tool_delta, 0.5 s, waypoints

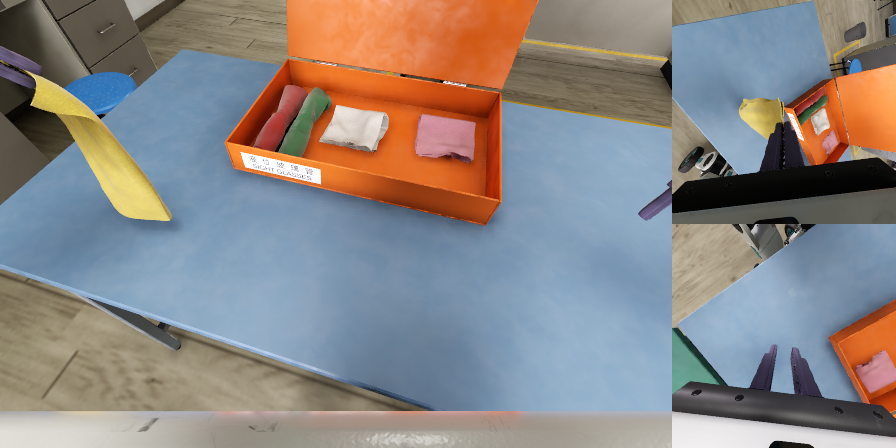R 356 266 194, 0 100 0, -55 0 84, 26. L -336 179 326, 32 83 46, 47 -56 68, 3. Base. Head 0 55. Camera 463, 0 82 57, 100 0 0

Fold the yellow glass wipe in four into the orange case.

R500500501500500500500 L473569507500491514501 B500500500
